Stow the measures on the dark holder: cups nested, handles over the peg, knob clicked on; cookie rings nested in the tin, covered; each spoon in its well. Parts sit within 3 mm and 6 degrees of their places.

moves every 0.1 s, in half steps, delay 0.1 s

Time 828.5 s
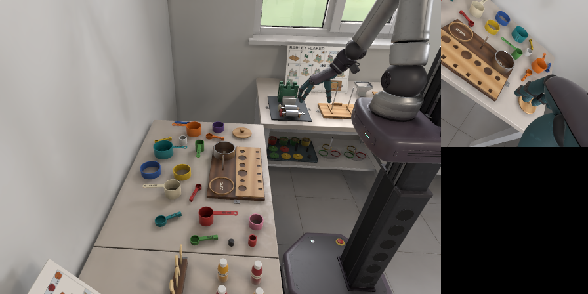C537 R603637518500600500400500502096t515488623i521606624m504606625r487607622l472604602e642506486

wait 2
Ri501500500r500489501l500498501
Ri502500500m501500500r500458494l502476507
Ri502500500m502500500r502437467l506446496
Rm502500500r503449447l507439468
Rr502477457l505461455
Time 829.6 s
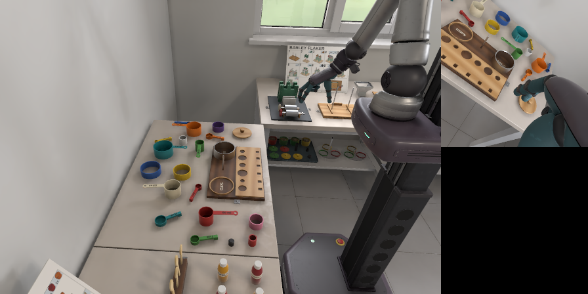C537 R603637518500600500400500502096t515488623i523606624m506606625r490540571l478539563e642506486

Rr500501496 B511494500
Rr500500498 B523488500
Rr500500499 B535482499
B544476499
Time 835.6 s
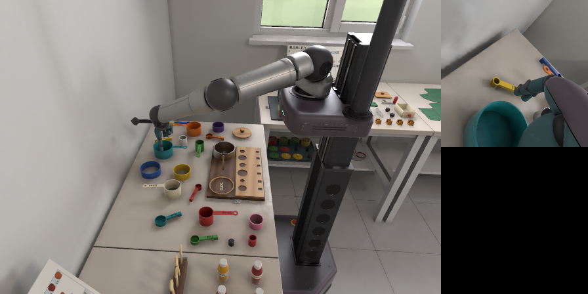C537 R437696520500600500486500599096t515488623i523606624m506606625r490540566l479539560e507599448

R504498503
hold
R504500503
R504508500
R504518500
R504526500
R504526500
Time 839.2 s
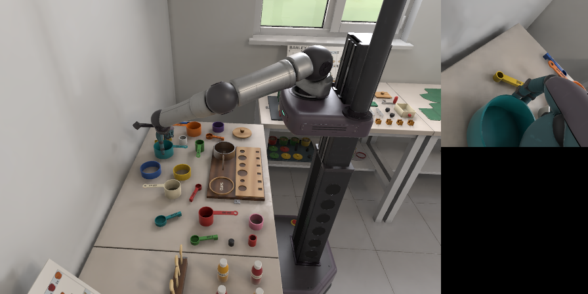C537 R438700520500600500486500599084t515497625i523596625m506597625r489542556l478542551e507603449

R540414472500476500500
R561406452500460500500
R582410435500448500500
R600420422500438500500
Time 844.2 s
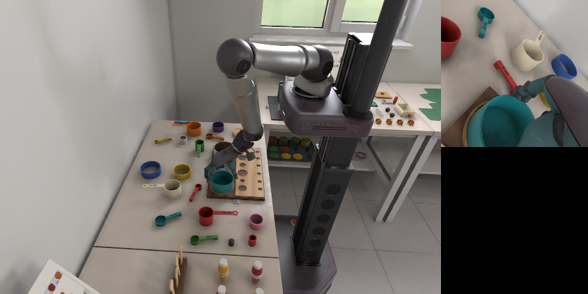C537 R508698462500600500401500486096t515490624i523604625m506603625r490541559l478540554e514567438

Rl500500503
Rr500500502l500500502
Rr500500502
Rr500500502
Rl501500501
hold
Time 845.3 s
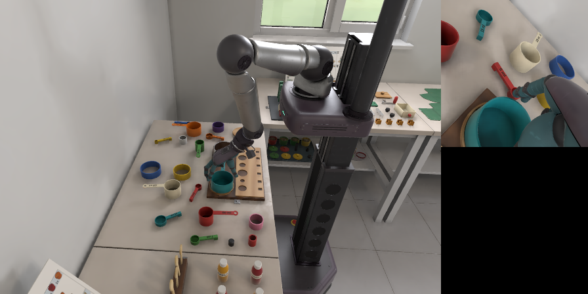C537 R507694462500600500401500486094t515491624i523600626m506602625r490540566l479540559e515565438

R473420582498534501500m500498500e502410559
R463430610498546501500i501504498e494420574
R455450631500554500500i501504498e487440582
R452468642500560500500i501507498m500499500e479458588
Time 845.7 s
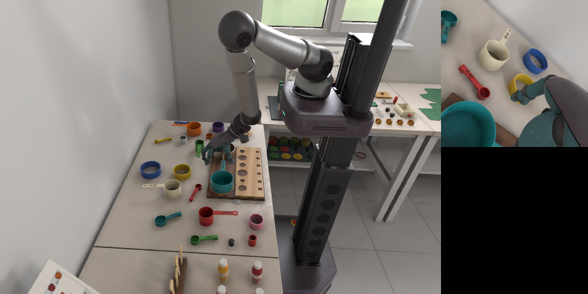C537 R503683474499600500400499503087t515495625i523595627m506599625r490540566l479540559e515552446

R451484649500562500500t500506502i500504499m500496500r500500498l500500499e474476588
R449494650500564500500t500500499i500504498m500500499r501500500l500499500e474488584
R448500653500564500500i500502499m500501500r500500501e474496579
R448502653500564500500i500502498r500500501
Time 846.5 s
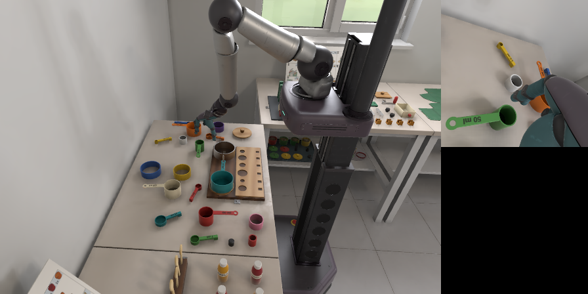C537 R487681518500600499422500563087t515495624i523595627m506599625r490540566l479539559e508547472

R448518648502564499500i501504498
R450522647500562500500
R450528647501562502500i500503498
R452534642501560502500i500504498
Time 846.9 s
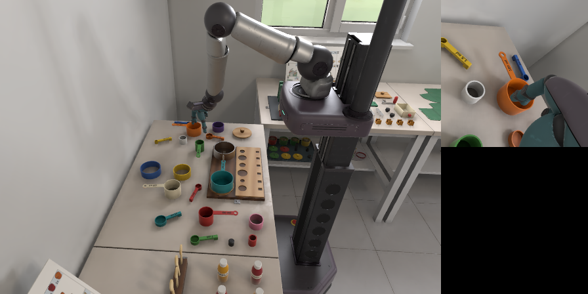C537 R479684541500600499447501585087t515495624i524595627m506599625r490540566l479539559e504553480

R454542629501554502500i500504498
R460546609500546500500
R471548581500534500500
R481544552502524499500
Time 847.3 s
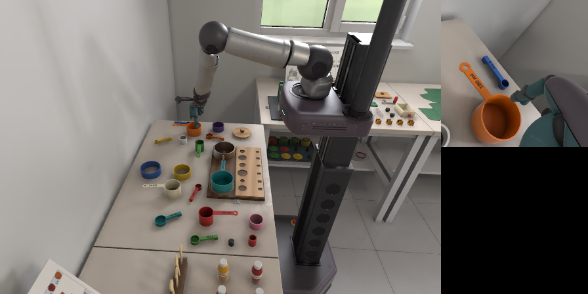C537 R472691561500600499473501596086t515495624i523595627m506599625r490540566l479539559e499567484

R492530529
hold
hold
hold
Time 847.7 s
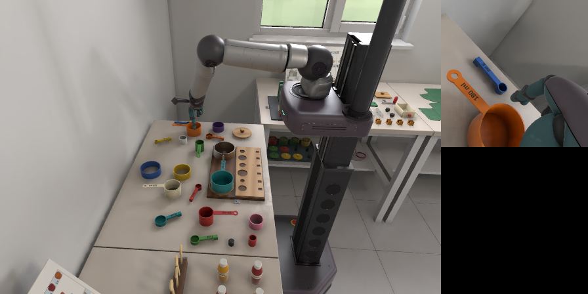C537 R470696565500600500481500598086t515495624i523595627m506599625r490540566l479539559e498578484

hold
hold
R503508501
R503518501
R503526501
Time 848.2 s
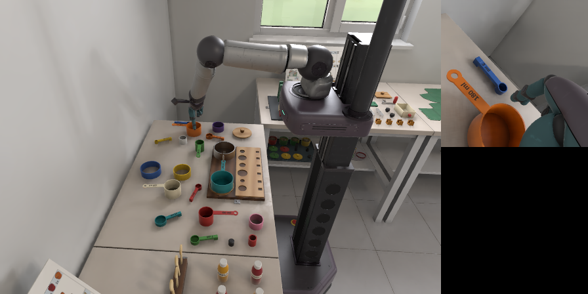C537 R470696566500600500481500598086t515495624i523595627m506599625r490540566l479539559e498578483

R503526501
R503522501
R503516501
hold
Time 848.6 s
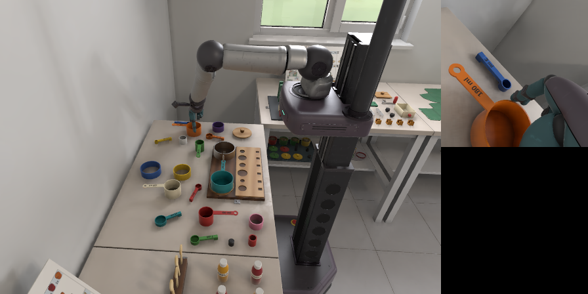C537 R470700566500600500481500598086t515495624i523595627m506599625r490540566l479539559e497582484

hold
hold
Rt500506500i500504498m500494500
Rt500512500i500498498m500488500
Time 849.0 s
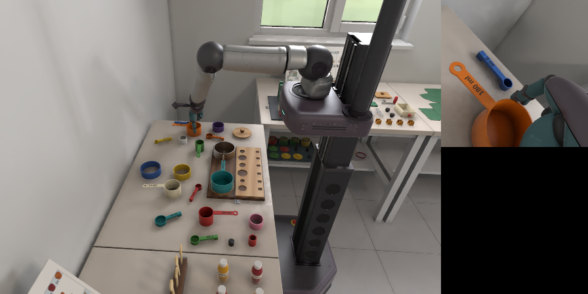C537 R470701566500600500481500598086t515495624i523595627m506598625r490540566l479539559e497583484

Rt500512500m500488500
Rt500505500i501497498m500495500
Rt500499500i501493499m500501500
Rt500504500i500501500m500498500
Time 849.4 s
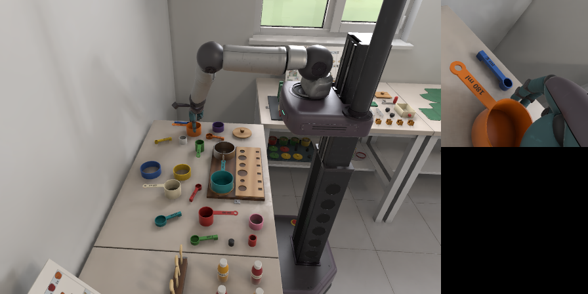C537 R470701566500600500481500598074t515502624i524591626m506591625r490540566l479539559e497583484

Rt500512500i499500500m500495499r500500498l500501499
Rt500520500i499497501m500492499r500500497l501500497
Rt500519500i500493501m500490499r500500497l501501497
Rt500518499i500491500m500488499r500500497
Rr500500497l501500498
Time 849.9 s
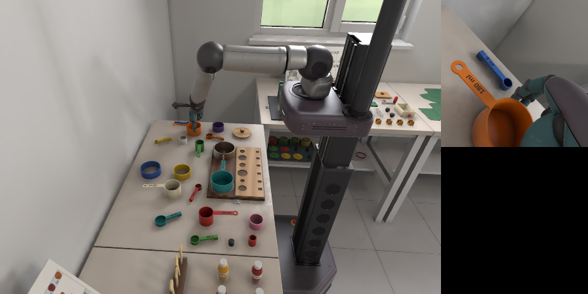C537 R470701566500600500481500598072t515505624i523592626m506592625r490540564l479539557e497583484

Ri499492500r500500497l500500498
Rr500500497l500500498
hold
Rt501519499r500501497l500501498
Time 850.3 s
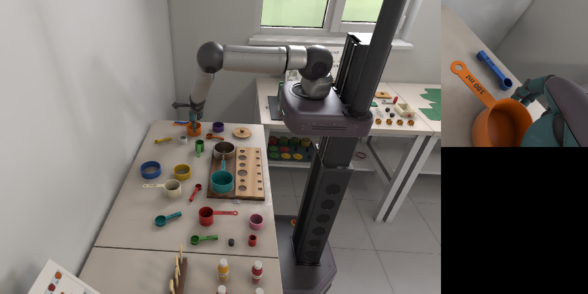C537 R470701566500600500481500598071t515505624i524591625m506591625r490540559l479540554e497583484

R502496499
R503480496
R505462491501504502500r500501499l500501499
R510438475501510502500
R517420454501520502500
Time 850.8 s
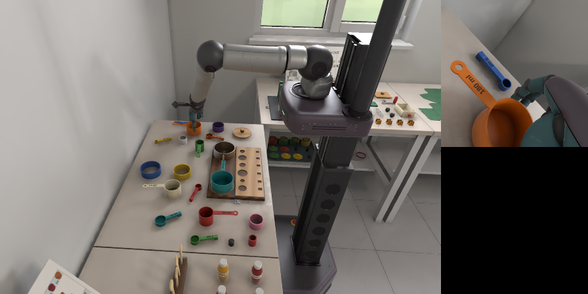C537 R470699565500600500481500598071t515505624i524591625m506591625r490541557l479541552e497581483

R527412429500530500500r499501499l500501499
R536414405500540500500
R543422388500548500500
R546432375500554500500
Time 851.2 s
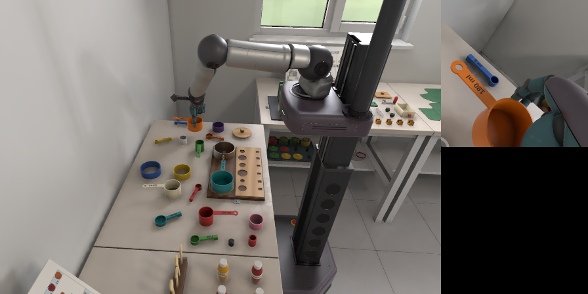C537 R473687557499600500494500600071t515505624i524591625m506591625r490542556l478542551e500574470

R549440369500558500500e558492356
R550450366499558498500e563498369
R551458364499560498500
R553466363499560498500
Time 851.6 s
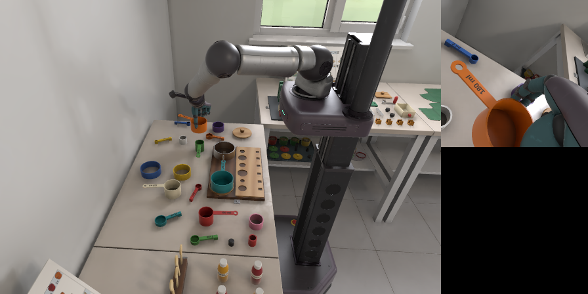C537 R480678537499600500522500597071t515505624i524591625m506591625r490542556l478542551e508572447

R554472360499562498500
R554478360499562498500
R554484360499562498500
R554488360499562498500
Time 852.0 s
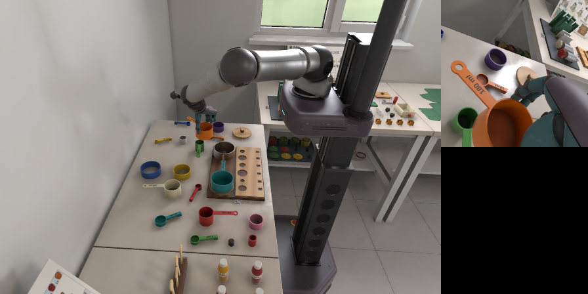C537 R487673516499600500552500586071t515505624i524591625m506591625r490542556l478542551e518572431

R553492358497560499500
R553496358497562499500e553488454
R553498358497562499500
R553502358499562498500
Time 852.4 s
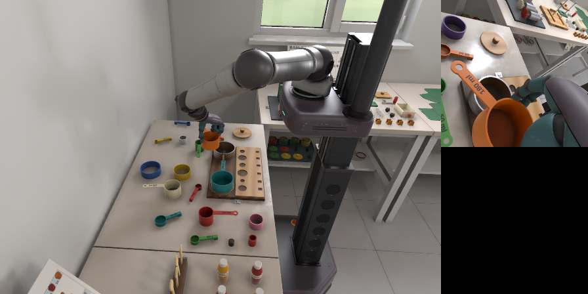C537 R495671495499600500576501565071t515505624i524591625m506591625r490542556l478542551e527569422

R552510361499560498500
R551524368499558498500
R542546390499548498500
R532562415497538499500e505530488
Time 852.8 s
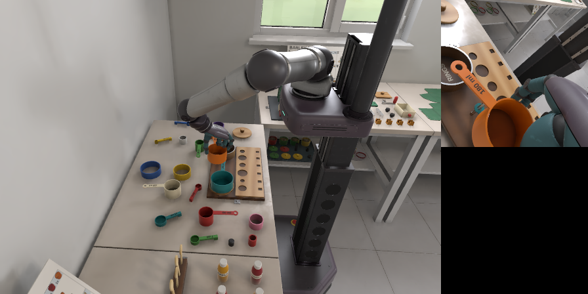C537 R503673474499600501592501538071t515505624i524591625m506591625r490542556l478542551e534568417

R520566446497524499500e496538493
R515558471e492538497
R507538488e493528499
hold
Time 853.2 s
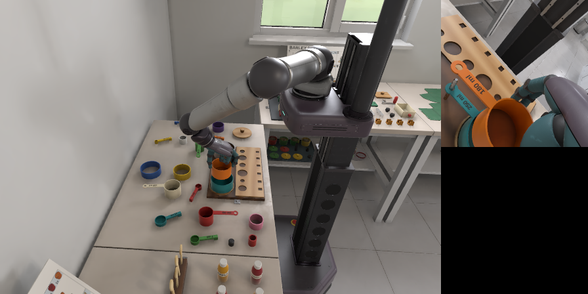C537 R506681463499600500597500523071t515505624i524591625m506591625r490542556l478542551e535572415

hold
R503502501
hold
hold
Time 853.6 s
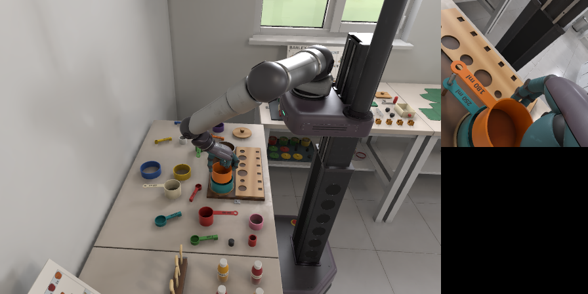C537 R507685462500600500598500522071t515505624i524591625m506591625r490542556l478542551e534574415

R502502504
R502504504
R502512504
R502518504
R501524502
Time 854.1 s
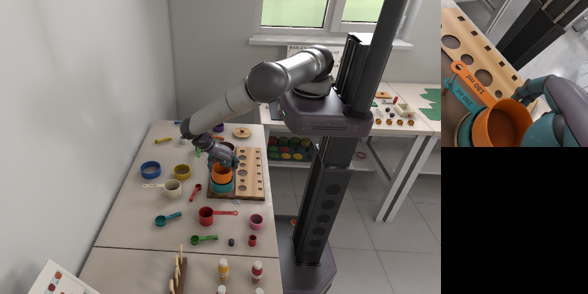C537 R507685462500600500598500522071t515505624i524591625m506591625r490542556l478542551e534575415

R501524502
R503522501
R503516501
R503510501
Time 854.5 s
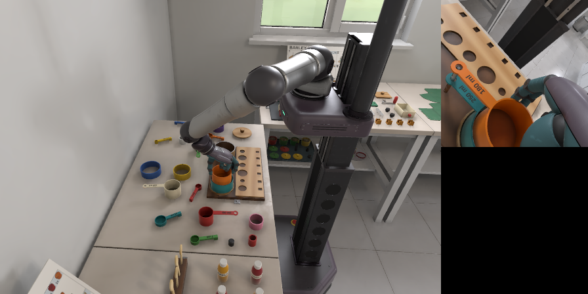C537 R507689462500600500598500522071t515505624i524591625m506591625r490542556l478542551e533577416

R501504502
hold
hold
R504502503
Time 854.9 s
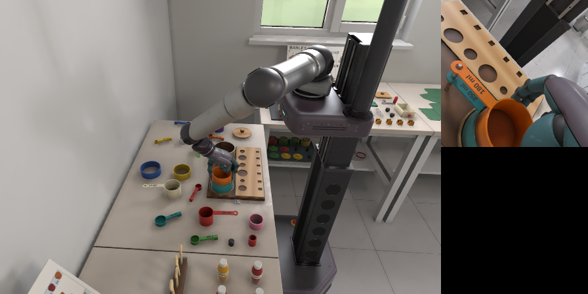C537 R507691462500600500598500522071t515505624i524591625m506591625r490542556l478542551e533578416

R504508503t500518499r500501500
R504512503
R501514502
R501514502
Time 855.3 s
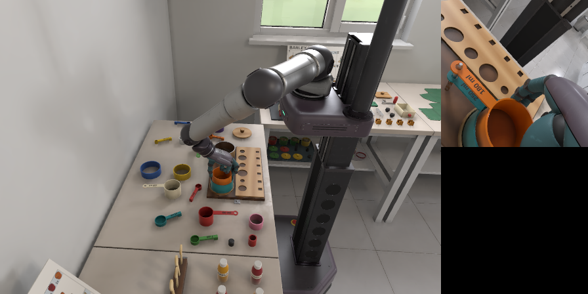C537 R507692462500600500598500522071t515505624i524591625m506591625r490543556l478542551e532579416

R501512502t500514500i500495501m500492500
R504508503t500505500i500498500m500497500
Rt500499500i500501500m500501500
Rt500497500i500503500m500503500
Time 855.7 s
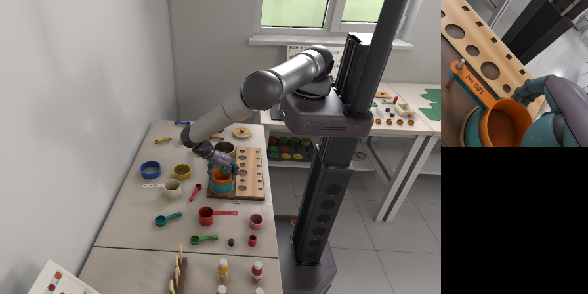C537 R507694462500600500598500522073t515504624i524592626m506592625r490543556l478542551e532581416

Rt500495500i500505500m500505500
Rt500492500i500506500m500506500r500498503l501498503
Rt500495500i500502500m500503500r500499503l501497504
Rr500498507l500499504
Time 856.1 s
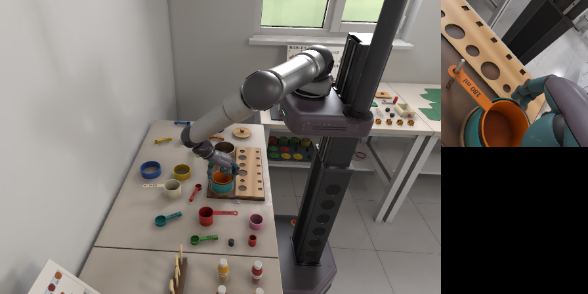C537 R507694462500600500598500522086t515497624i524598626m506597625r490542558l478541552e532581416

Rm500499500r500499505l500499502
Rr500500504l500500502
Rr500500502
Rr500500502l500500502
hold
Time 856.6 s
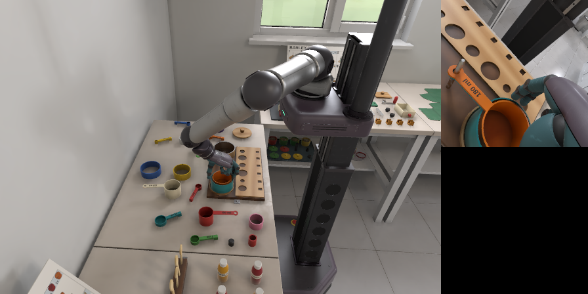C537 R507694462500600500598500522086t515496624i524597626m506597625r490541564l478540557e532581416

Rr500500502l500500502
Rl501500502
R501496502t500498500i500502500m500502500
R498482501500498500500
R494464501500492500500
R476448496500474500500
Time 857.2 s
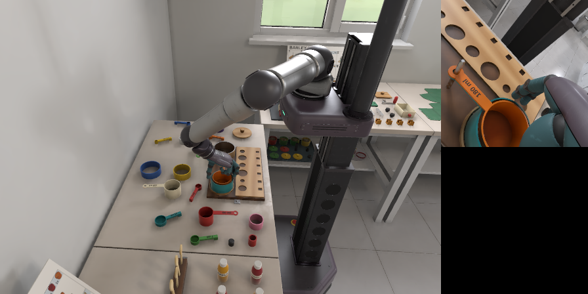C537 R507693462500600500597500522089t515494624i524599626m506599625r490541566l479540559e532580416

R456444493500454500500t500506500i500496500m500495500e531480481
R432452489500432500500l500499500
R419466489502418499500i500496500m500495500
R409480487501410502500i499500500m500499500
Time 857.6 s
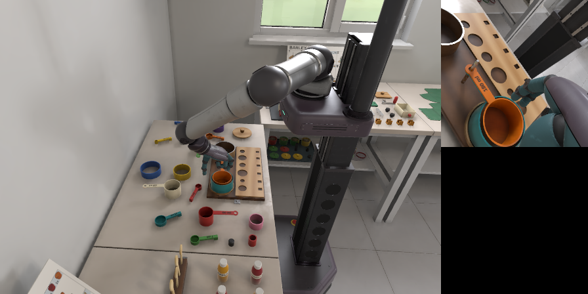C537 R500685461500600499589500545080t515500624i524595626m506594625r490541566l479539559e535577414

R408492485501406502500t500508501i500497500m500496500r500500498l500500499
R406500486501406502500t500504500i500499500m500499500r500500499l501500500
R405506484500404500500t500509501i500496501m500496500r500500498l501501499e522526485
R405510484500404500500t500496500i500499500m500501500r500500501l500500501
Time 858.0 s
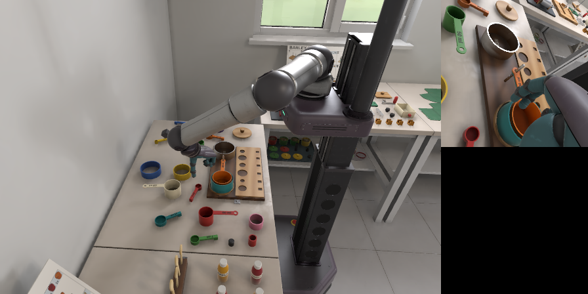C537 R486684459500600500558500581072t515505625i524593626m506592625r490541565l479539559e538579412

R405516484501404502500l500500501
R406522486501406502500t500494499i500501499
R408528485501408502500
R415536486501414502500
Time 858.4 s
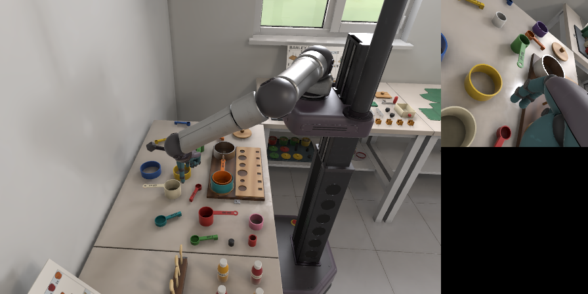C537 R471686456500600500512500599076t515501625i524592625m506592625r490541566l479539560e540583411

R428542489501424502500
R446544491501444502500
R464542495498462501500
R481530498
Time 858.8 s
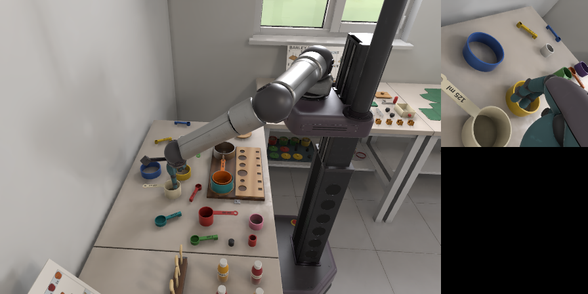C537 R460693454501600501474500597077t515501624i524592625m506592625r490541566l479539560e539587411

R492518502498490501500
hold
hold
hold
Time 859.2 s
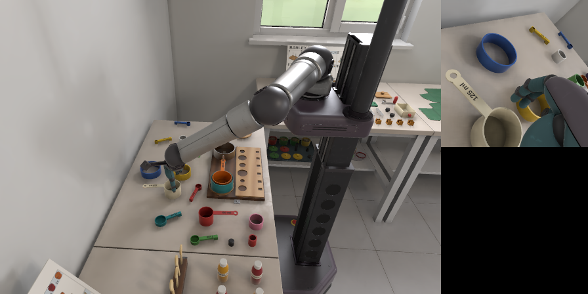C537 R458696454500600500468500595077t515501624i524592625m506592625r490541566l479539560e537589412

hold
R503506501
R503514501501500502500
R503522501
R503524501
